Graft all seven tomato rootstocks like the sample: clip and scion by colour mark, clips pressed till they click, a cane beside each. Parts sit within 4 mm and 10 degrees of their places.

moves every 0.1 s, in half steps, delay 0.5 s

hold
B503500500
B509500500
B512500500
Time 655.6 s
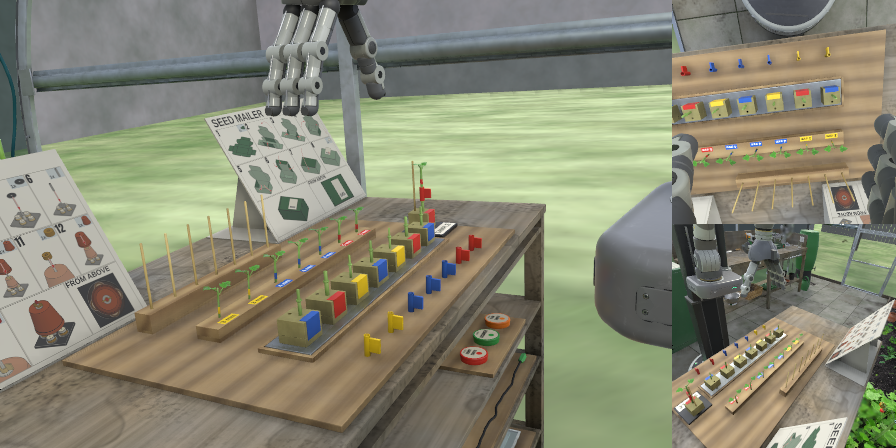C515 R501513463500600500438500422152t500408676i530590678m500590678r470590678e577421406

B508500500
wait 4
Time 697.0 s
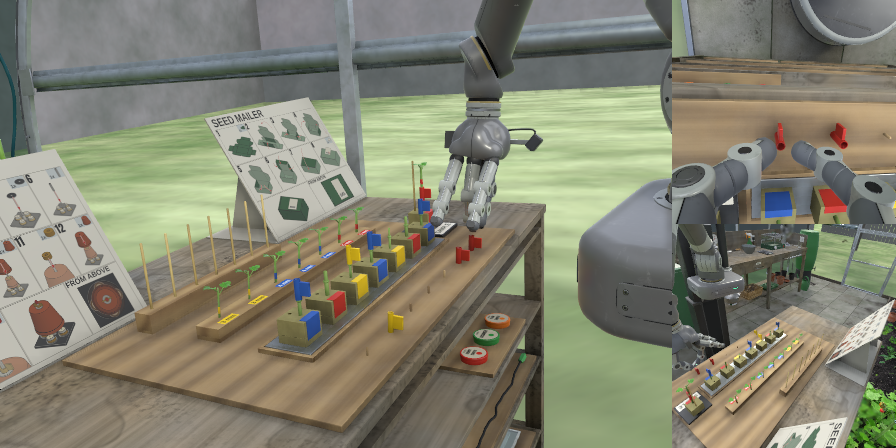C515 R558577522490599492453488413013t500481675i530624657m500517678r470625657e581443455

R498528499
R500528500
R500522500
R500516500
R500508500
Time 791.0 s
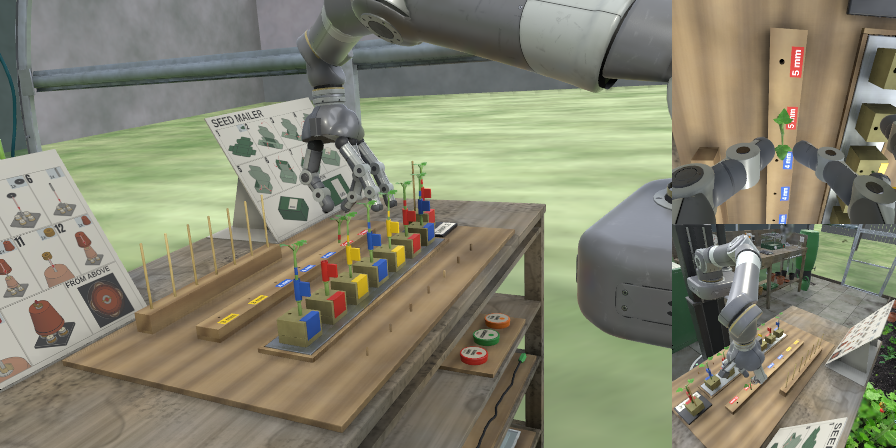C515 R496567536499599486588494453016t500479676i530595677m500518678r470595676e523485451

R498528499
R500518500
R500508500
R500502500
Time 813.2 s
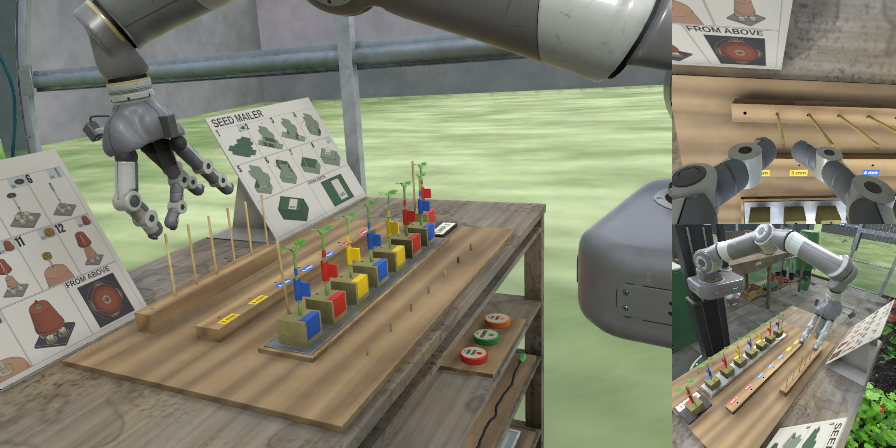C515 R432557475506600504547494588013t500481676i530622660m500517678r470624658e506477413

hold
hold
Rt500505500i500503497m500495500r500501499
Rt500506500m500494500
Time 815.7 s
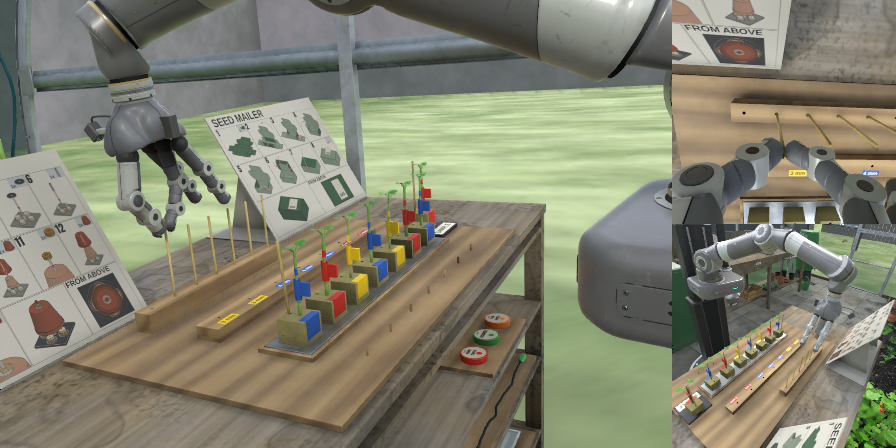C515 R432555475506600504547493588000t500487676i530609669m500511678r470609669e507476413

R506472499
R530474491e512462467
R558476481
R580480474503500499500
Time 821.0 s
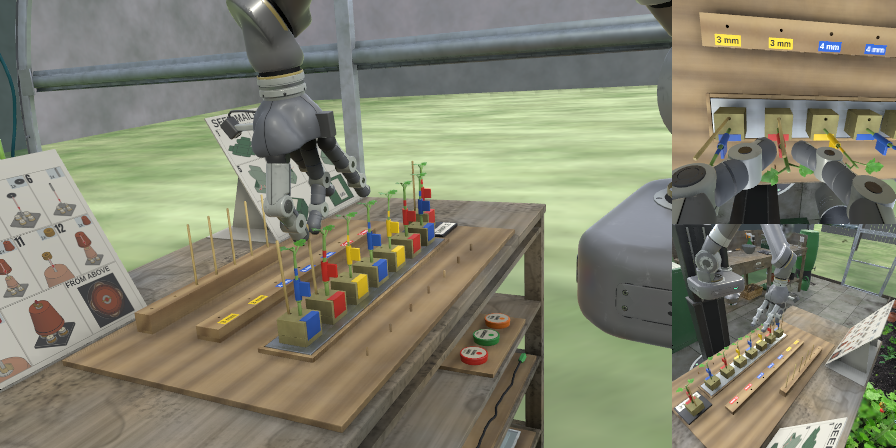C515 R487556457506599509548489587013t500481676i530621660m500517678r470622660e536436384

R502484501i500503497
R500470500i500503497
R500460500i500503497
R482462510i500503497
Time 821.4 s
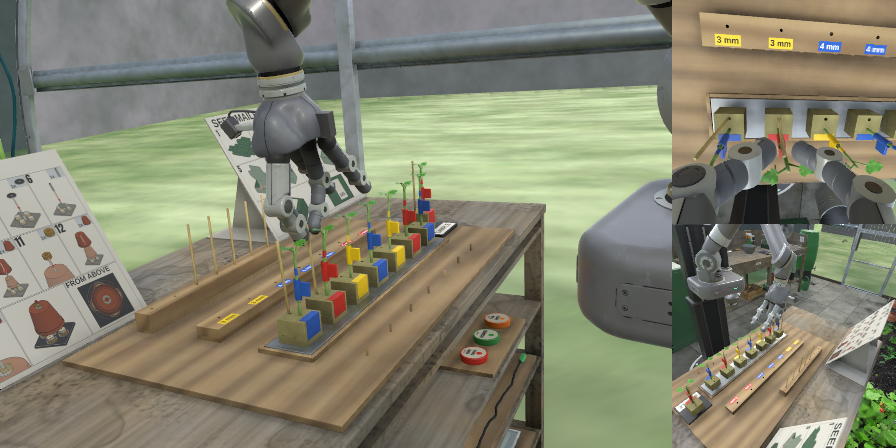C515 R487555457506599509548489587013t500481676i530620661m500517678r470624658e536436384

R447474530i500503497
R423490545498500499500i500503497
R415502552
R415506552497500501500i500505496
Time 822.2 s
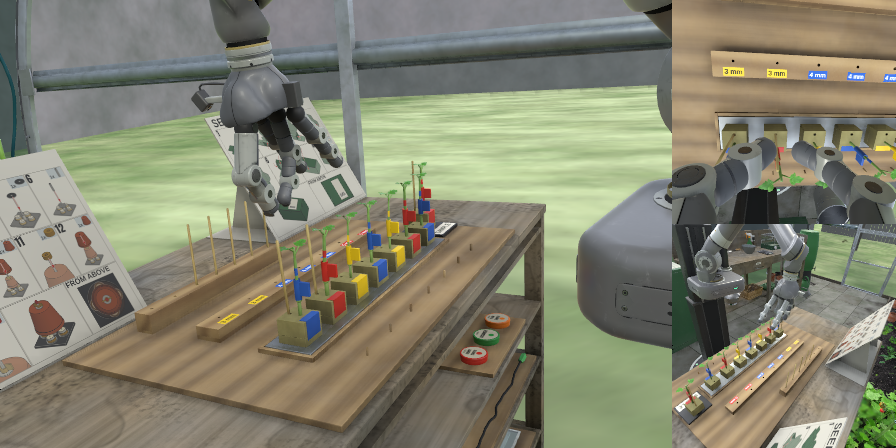C515 R472546465507599509548489587013t500481676i530616665m500517678r470624657e528442390

R423514547499500502500
R436516539i500504496
R454518527498500503500
R473512516
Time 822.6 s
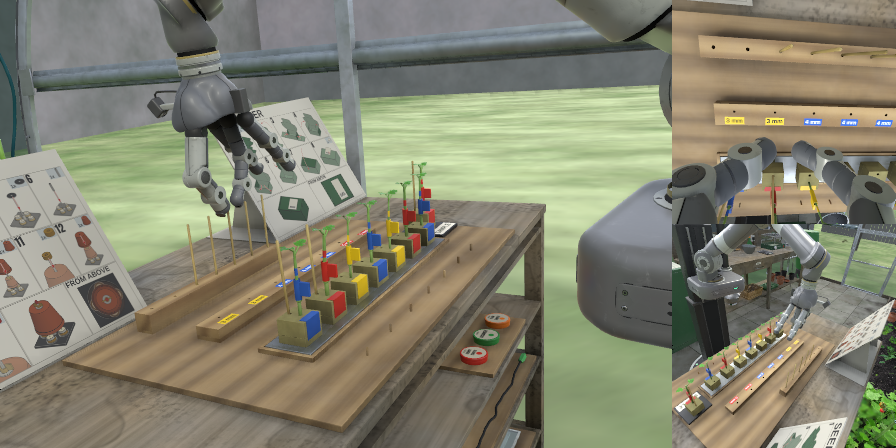C515 R453548477507600506547491588013t500481676i530621660m500517678r470624657e516457403

R488506507
hold
hold
hold
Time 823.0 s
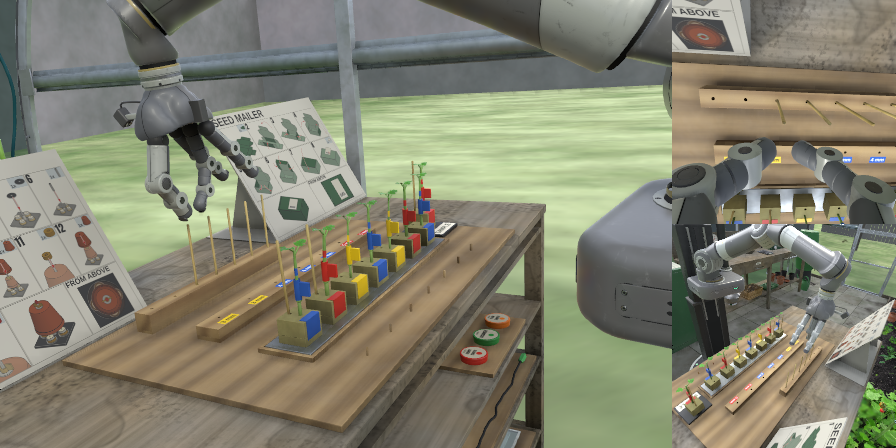C515 R439552486507600505547493588013t500481676i530621660m500517678r470624657e509473417

R502512501
R502524501
R502528501
R502526501
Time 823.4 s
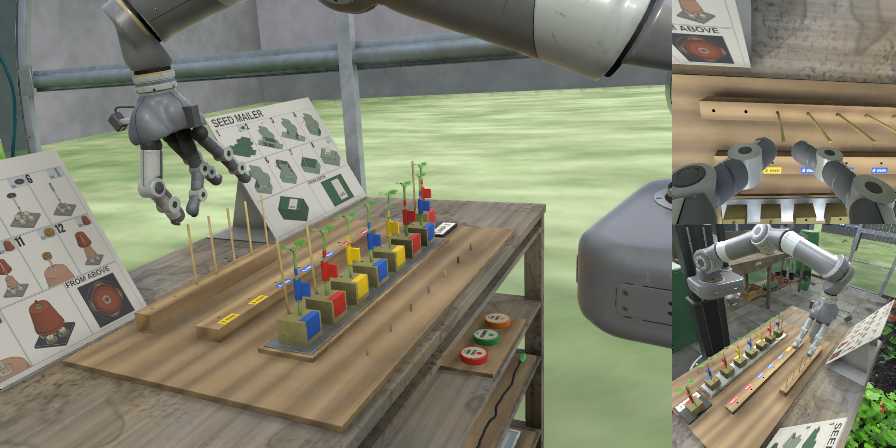C515 R438552486506600505547493588013t500481676i530621660m500517678r470624657e508475418

R500520500
R499512502500500500500
hold
R500500500
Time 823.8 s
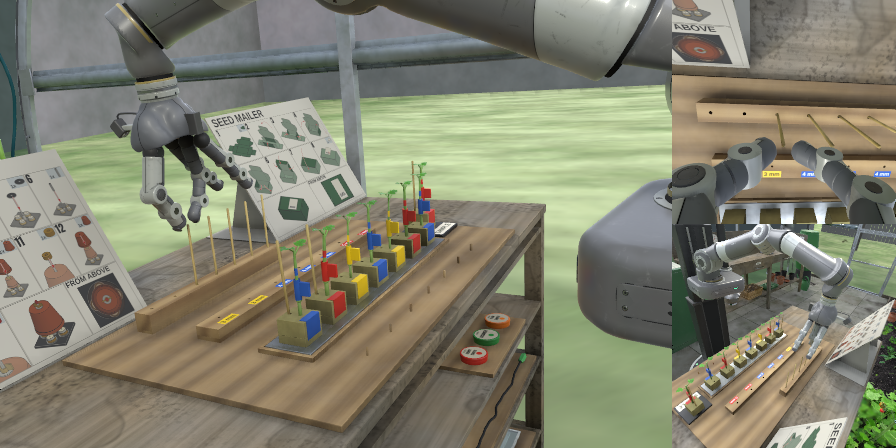C515 R438557486506600505547493588013t500481676i530621660m500517678r470624657e508476418

hold
hold
Rt500504500i500503497m500496500
Rt500505500m500495500
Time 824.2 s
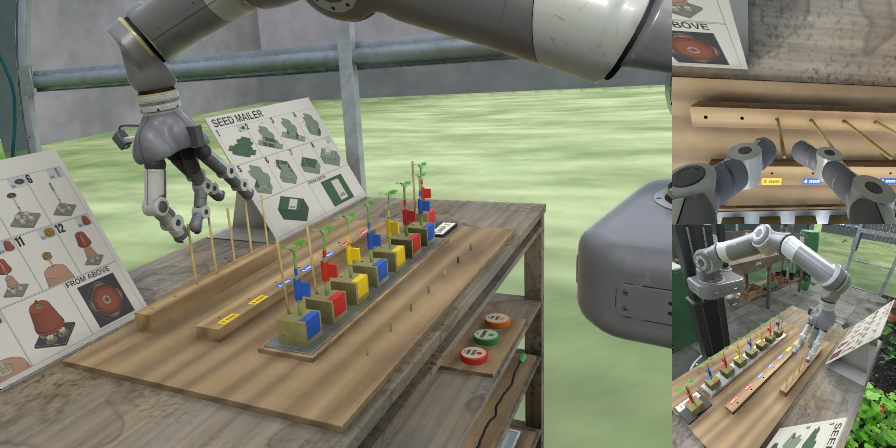C515 R438560487506600505547493588013t500481676i530621660m500517678r470624657e507477418

Rt500505500m500495500
Rt500505500i500504496m500495500
Rt500505500m500495500
Rt500505500m500494500
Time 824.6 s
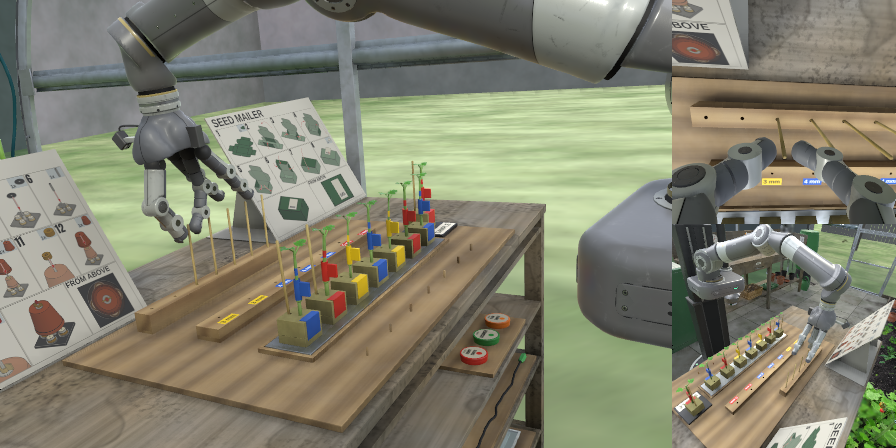C515 R438560486506600505547493588012t500481676i530621660m500517678r470624657e507477418

Rt500502499i500504496m500496498
Rt500503498i500501499m500493496r500494505
Ri500498501r500493506
Rt500506498i500497502m500492497r500492506
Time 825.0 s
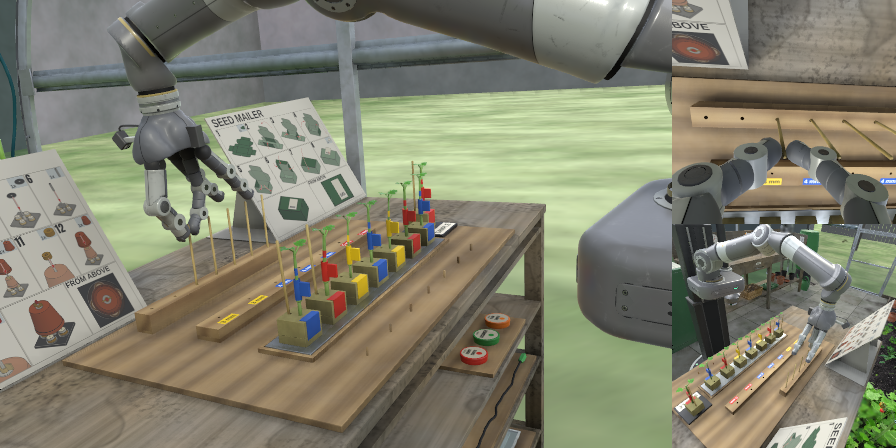C515 R438560486506600505547493588001t500487676i530620661m500511679r470624657e507477418

Ri500498501r500492506
Ri500501499r500492506
Ri500503498r500492505
R502496501r500493504
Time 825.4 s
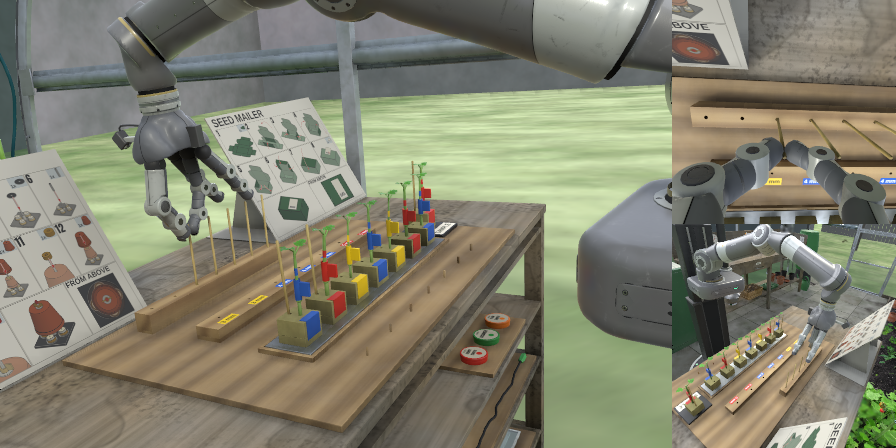C515 R438560486506600505547493588000t500487676i530616665m500510678r470619662e507477418

R502494501
R500488500
R500484500r500499501
R500480500
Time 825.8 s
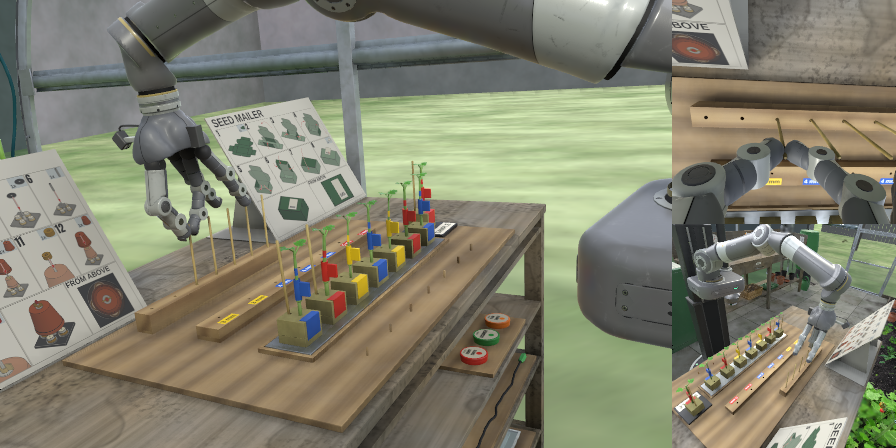C515 R438560486506600505547493588000t500488676i530611668m500511678r470609669e507477418

R500482500
R500488500
hold
hold
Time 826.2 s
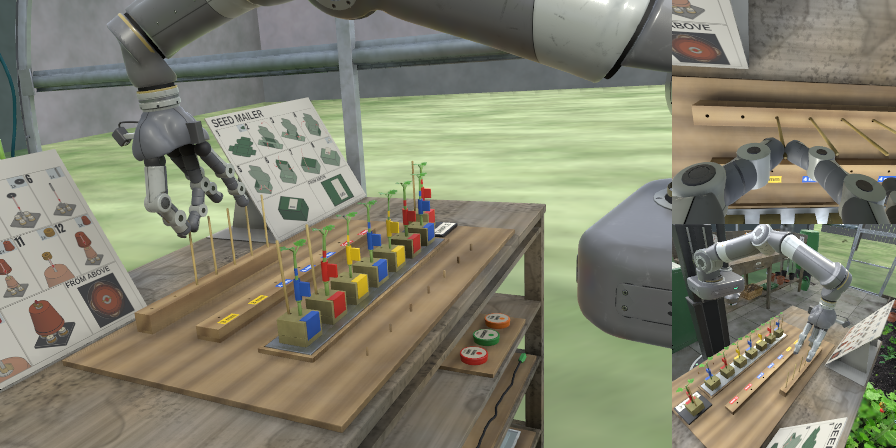C515 R438557486506600505547493588000t500488676i530614666m500511678r470606670e508476418

hold
R500494500
R500484500
R502476501
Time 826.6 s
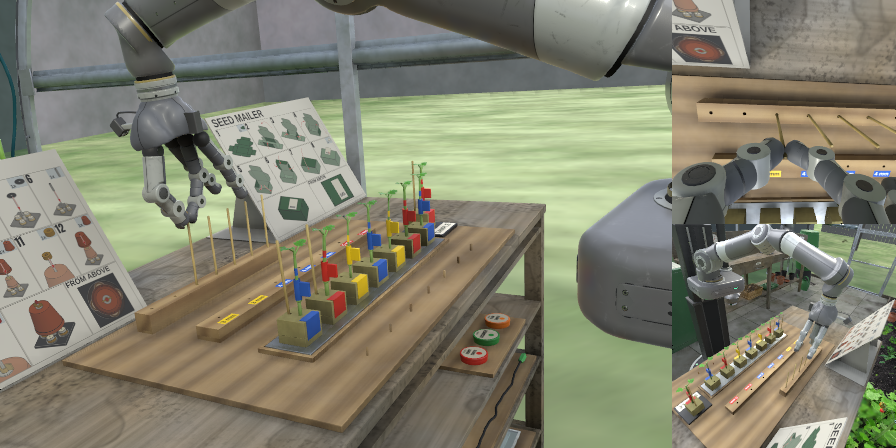C515 R438555486506600505547493588000t500488676i530614666m500511678r470606671e508476418

R507472500
R533472493e510462471
R563474484
R586480478503500499500
R598488479
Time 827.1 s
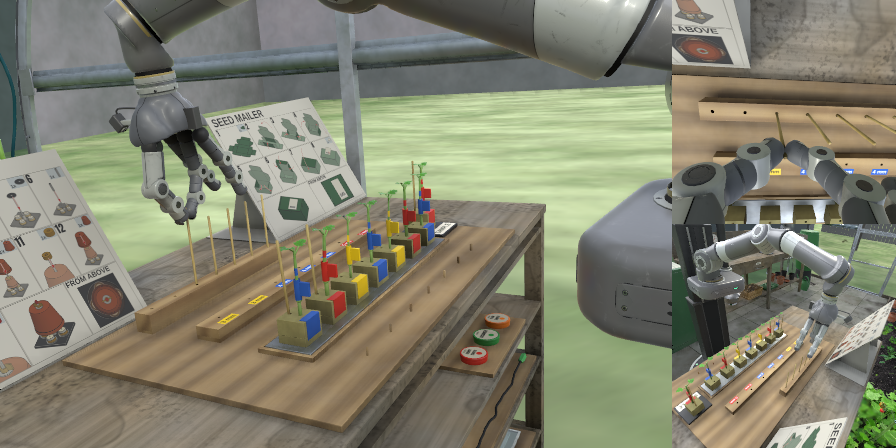C515 R438552486506600505547493588000t500488676i530614666m500511678r470606671e509475419

R604496477
R605498476503500499500
R605498476504500498500
R603498475504500498500
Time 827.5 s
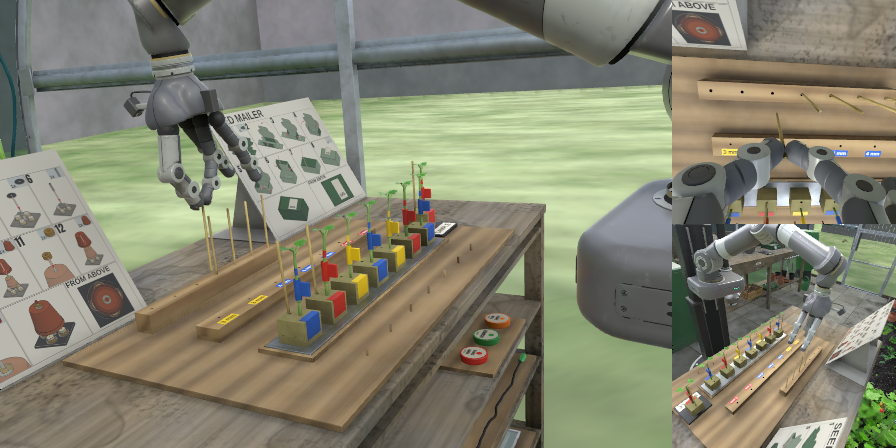C515 R450546483505600506547493588000t500488676i530614666m500511678r470606671e514461409

R600500480
R597504480
R576510483502500497500
R545516489
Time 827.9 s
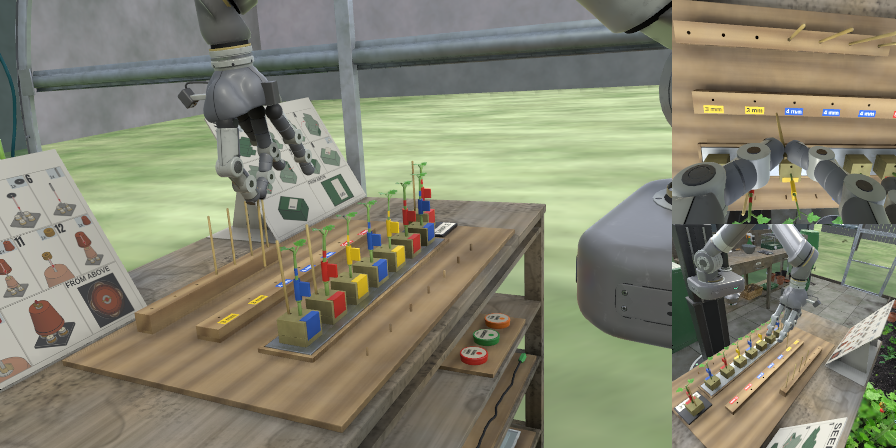C515 R473546478505600508547491588000t500488676i530614666m500511678r470606671e526445398

R521514494
R507508500
hold
hold
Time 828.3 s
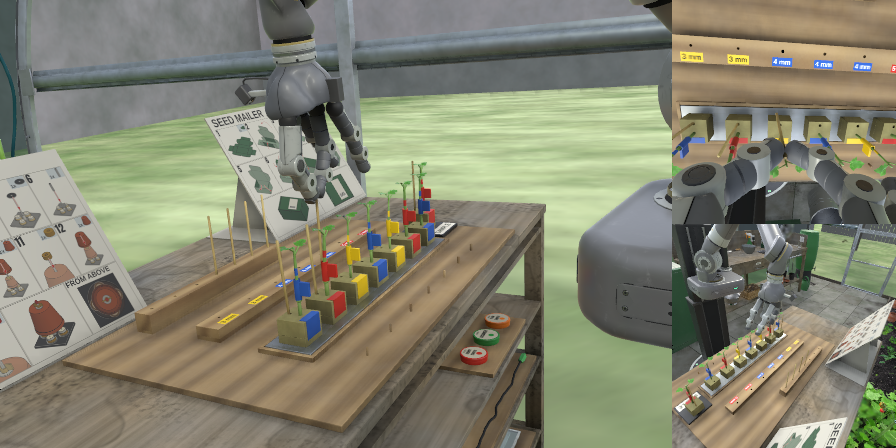C515 R493547473505599509547489588000t500488676i530614666m500511678r470606671e538434393

R497500501
R497502501
R500506500
R500506500
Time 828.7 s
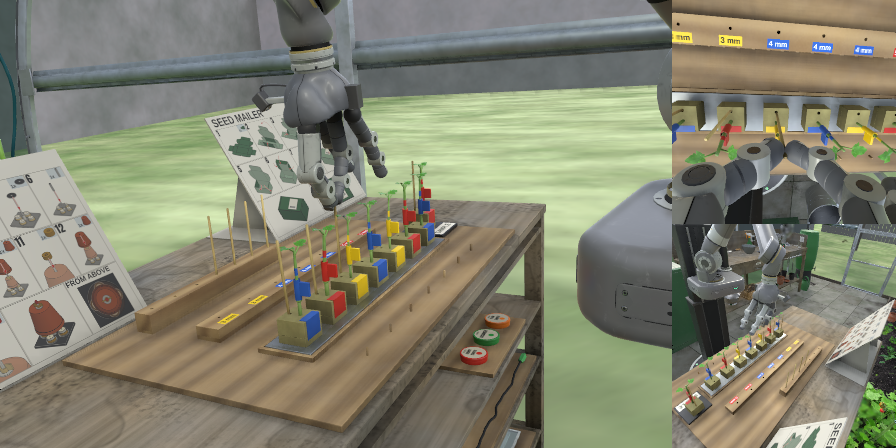C515 R496549473506599510547489588000t500488676i530614666m500511678r470606671e539434392

R500506500
R500504500
R500502500
hold
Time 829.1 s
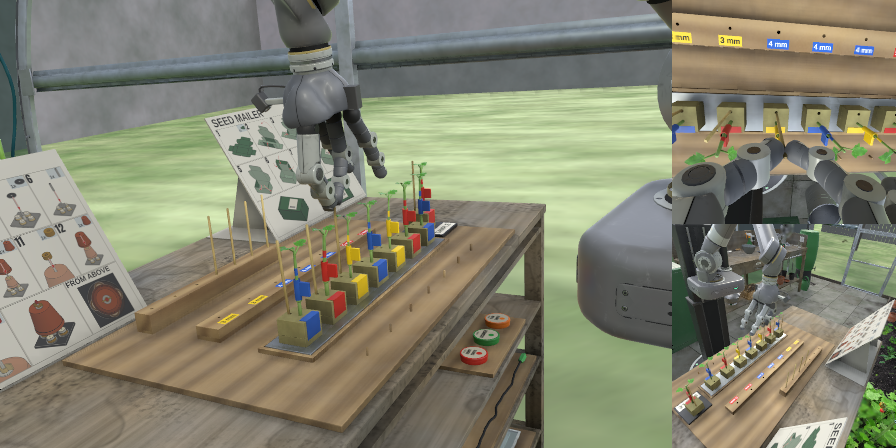C515 R496550473506599510547489588000t500488676i530614666m500511678r470606671e539434393

hold
R498506499
R498514499
R497518498
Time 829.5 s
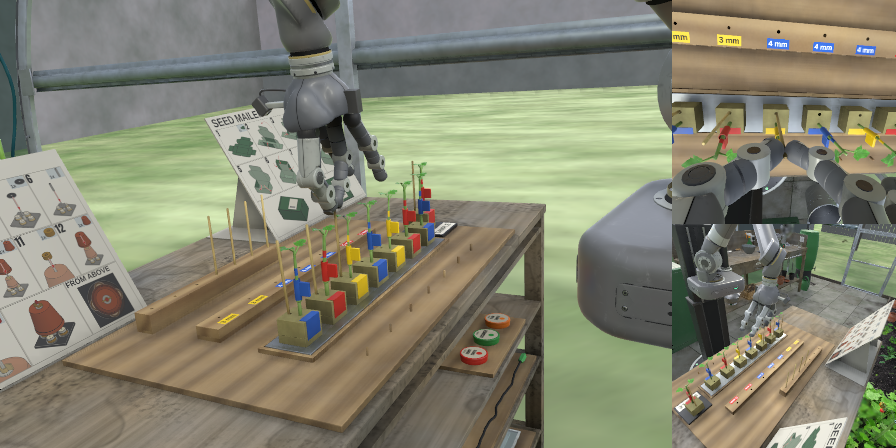C515 R496550473506599510547489588000t500488676i530614666m500511678r470606671e538435393

R497518498
R498514499
R500508500500502500500
R502504501
R502502501
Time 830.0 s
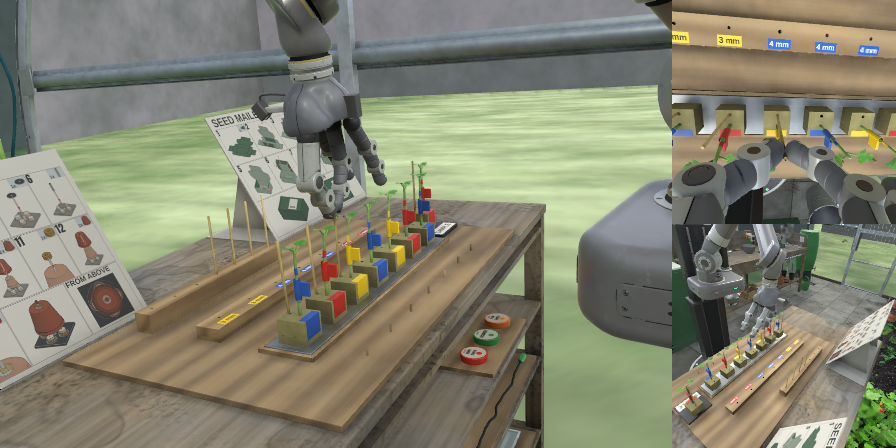C515 R495553473506599510547489588000t500488676i530614666m500511678r470606671e537435393

R503502499
hold
hold
hold
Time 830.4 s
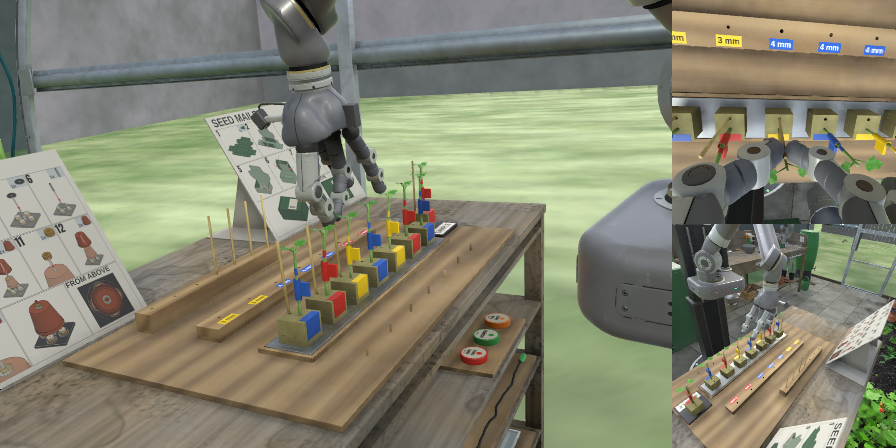C515 R495555472506599510548489587000t500488676i530614666m500511678r470606671e535436393

Rt500502499m500496499
Rt500499500m500499500
Rt500498500m500501500
Rt500497500m500503500
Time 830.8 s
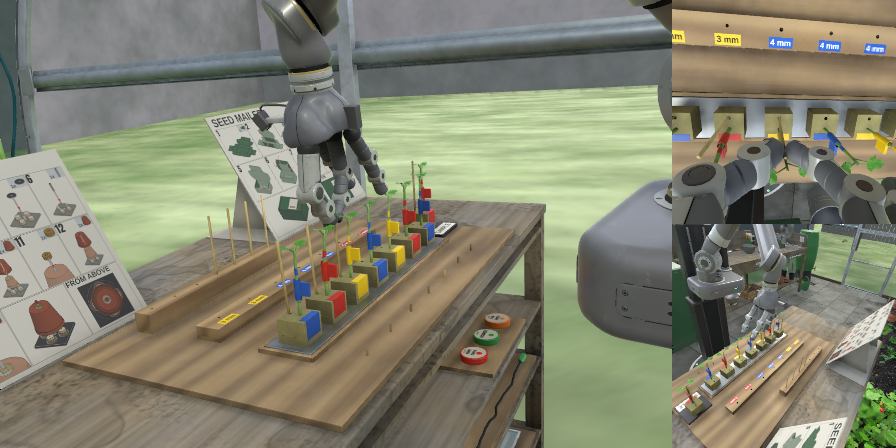C515 R495556472506599510548489587000t500488676i530614666m500511678r470606671e535436393

Rt500497500m500504500
Rt500494500i500503498m500506500r500505497
Ri500506495r500512492
Rm500503499r500514490
Ri500508493m500501499r500512491
Ri500508493r500508493
Ri500505496r500505496
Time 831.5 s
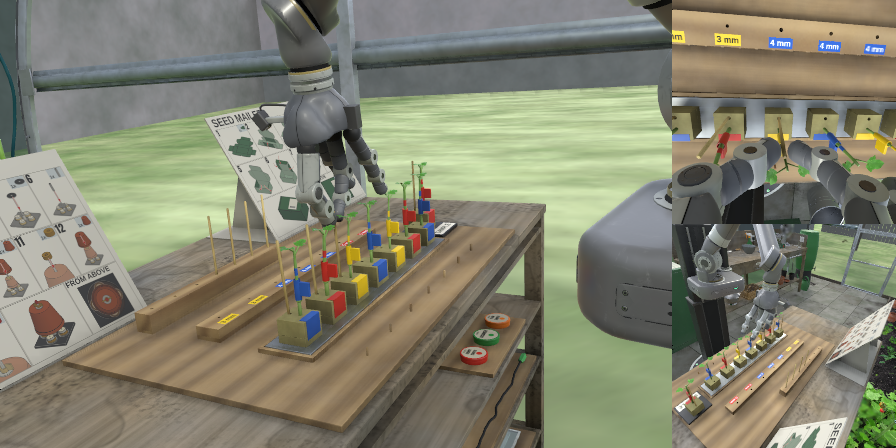C515 R495555472506599510548489587008t500484676i530615666m500515679r470607670e535436393

Ri500505496
Ri500504496r500502499
hold
R500494500i500503497
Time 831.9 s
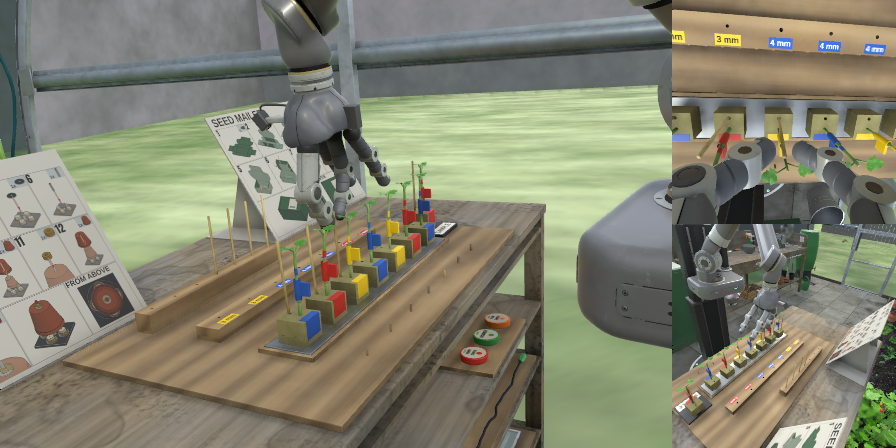C515 R495555472506599510548489587014t500480676i530619662m500518678r470621660e535436393

R500484500i500504496r500501499
R500470500r500502498
R500460500e515490488
R480462508
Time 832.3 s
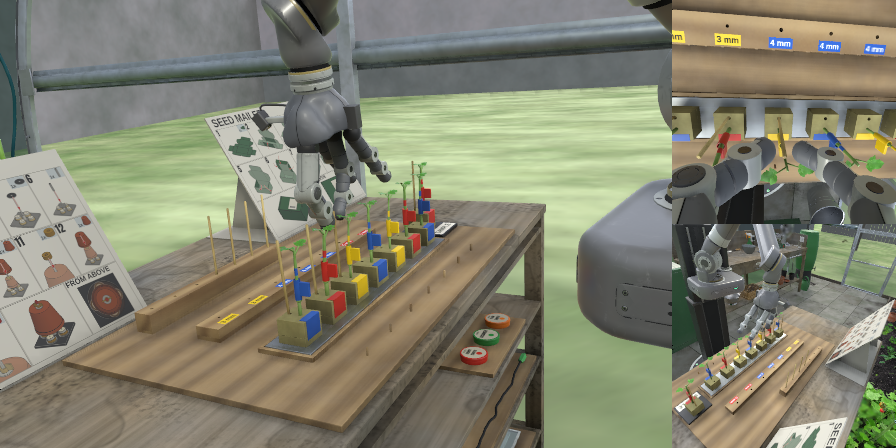C515 R495555472506599510548489587015t500480676i530622660m500518678r470624658e535436393

R445474526
R419490540498500499500r500503497
R409502543
R410506541497500501500
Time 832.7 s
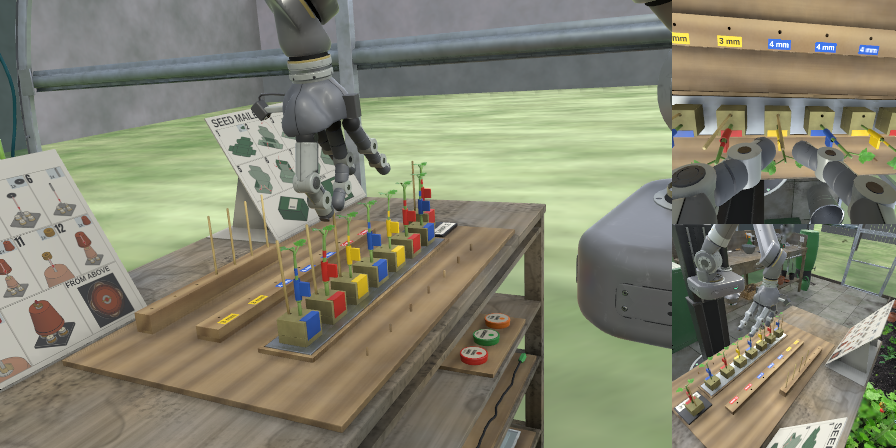C515 R495549473506599510548488587015t500480676i530622660m500518678r470623659e538435392

R412508543496500502500
R411512544
R409512543498500503500
R413512541
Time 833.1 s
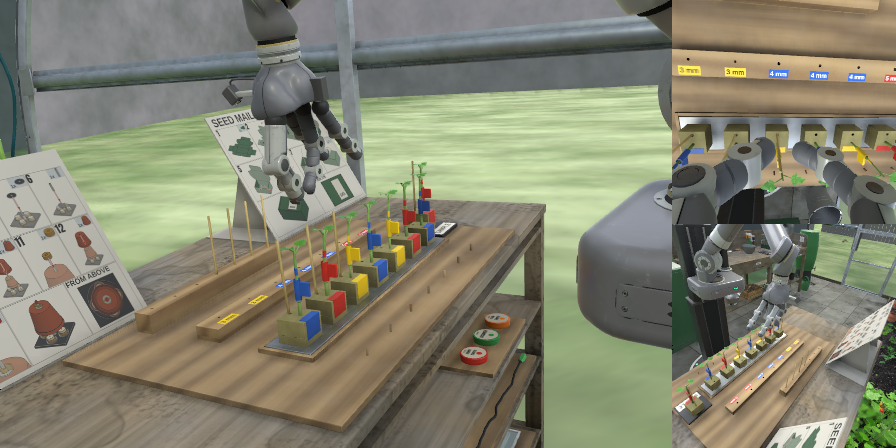C515 R480546480507599509548489587015t500480676i530622660m500518678r470623659e528443397

R420512538499500502500
R432514534499500502500
R450518525
R471516515
